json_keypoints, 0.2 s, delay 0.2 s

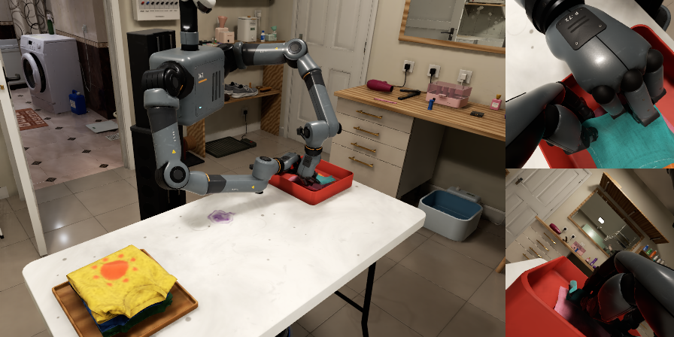R 447 140 59, 33 57 -76, 25 72 65, 0, tips 17 41 122, 24 57 124, 6 57 124, -14 43 56. L 522 107 57, 23 60 -76, 33 69 65, 0, tips 17 -43 121, 25 -58 124, 6 -56 124, -14 -43 57. Base. Camera 796 -1238 735, -33 84 -43, 92 38 4
{"right": {"points": [408.1, 72.1, 149.6, 445.0, 132.9, 52.4, 449.9, 147.3, 65.4], "thumb": [17.2, 40.7, 121.9], "index": [24.4, 57.0, 124.5], "middle": [5.6, 56.7, 123.9], "ring": [-13.6, 43.0, 56.5]}, "left": {"points": [494.0, 34.5, 148.3, 525.0, 113.9, 63.2, 518.4, 100.1, 50.3], "thumb": [17.3, -42.8, 121.4], "index": [24.5, -58.4, 124.3], "middle": [5.6, -56.2, 123.8], "ring": [-13.5, -42.6, 56.6]}, "base": [0.0, 0.0, 0.000]}

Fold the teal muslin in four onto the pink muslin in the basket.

{"right": {"points": [408.6, 73.7, 152.7, 443.3, 128.0, 50.2, 451.5, 151.4, 70.3], "thumb": [16.3, 31.1, 123.3], "index": [24.5, 61.5, 124.2], "middle": [5.6, 61.5, 124.3], "ring": [-13.4, 40.5, 65.1]}, "left": {"points": [494.7, 35.5, 150.8, 527.2, 117.7, 67.9, 516.1, 94.4, 47.1], "thumb": [16.3, -31.0, 123.4], "index": [24.5, -62.4, 124.4], "middle": [5.6, -62.0, 124.4], "ring": [-13.3, -40.1, 65.6]}}
